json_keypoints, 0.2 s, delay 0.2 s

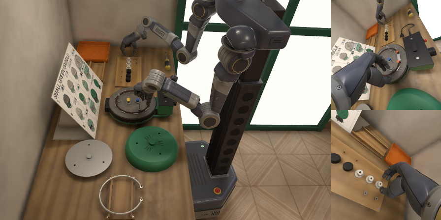R 422 -477 63, 0 0 -100, 99 -10 0, 28, tips 15 25 125, 24 69 125, 6 68 125, -10 40 65, -21 39 59. L 388 65 157, 0 1 -100, -26 97 1, 20, tips 15 -30 124, 24 -65 125, 6 -65 125, -10 -40 66, -21 -39 59. Base. Camera 548 1085 1092, -18 -70 -69, -98 17 8
{"right": {"points": [422.3, -476.7, 182.5, 398.3, -474.2, 62.5, 446.1, -479.3, 62.5], "thumb": [15.1, 25.3, 124.7], "index": [23.9, 68.5, 125.5], "middle": [5.7, 68.4, 124.8], "ring": [-10.0, 40.3, 65.2], "little": [-21.1, 39.1, 59.0]}, "left": {"points": [387.7, 63.8, 277.3, 382.6, 83.8, 157.5, 392.9, 45.4, 157.2], "thumb": [15.1, -30.0, 124.0], "index": [23.5, -65.0, 125.0], "middle": [6.5, -64.5, 125.0], "ring": [-10.0, -40.3, 66.0], "little": [-21.1, -39.3, 59.3]}, "base": [0.0, 0.0, 0.000]}

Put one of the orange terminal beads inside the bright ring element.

{"right": {"points": [412.9, -437.6, 222.4, 388.9, -440.1, 102.4, 436.7, -434.5, 102.4], "thumb": [15.3, 25.4, 124.7], "index": [24.1, 68.8, 125.5], "ring": [-10.0, 40.3, 66.2], "little": [-21.0, 39.2, 59.7]}, "left": {"points": [367.5, 3.9, 265.4, 365.6, 24.9, 145.5, 370.4, -16.3, 145.4], "thumb": [15.1, -28.6, 124.0], "index": [23.5, -65.4, 126.0], "middle": [6.5, -64.7, 124.9], "ring": [-10.0, -40.3, 66.4], "little": [-20.3, -38.9, 59.6]}}
